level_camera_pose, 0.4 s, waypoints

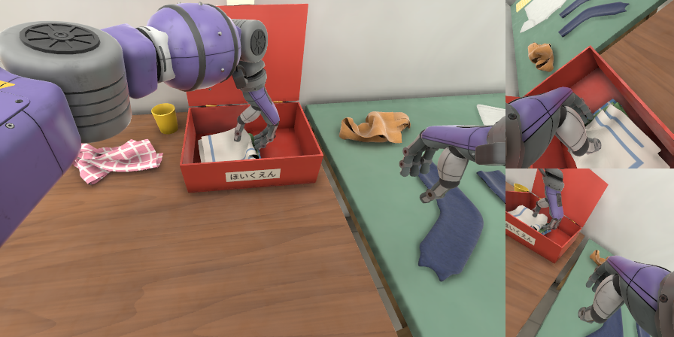R 274 298 259, 0 100 0, -4 0 100, 40, tips 15 19 125, 21 74 125, 4 74 125, -13 75 121. L -10 369 455, -45 89 -4, -89 -45 -9, 39, tips 15 -20 124, 21 -74 125, 4 -73 125, -13 -74 122. Base. Head 9 46. Camera 431, 0 72 70, 100 0 0
R568574315500600500496500600040t500500500i500500500m500500500r500500500 L498592364455589496411455491039t500500500i500500500m500500500r500500500 B500500500 E500500

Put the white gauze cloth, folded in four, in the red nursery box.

R569575315500600500496500600040i500499500m500500499 L512591365498600500401498490040t500501500m500499500r500499500
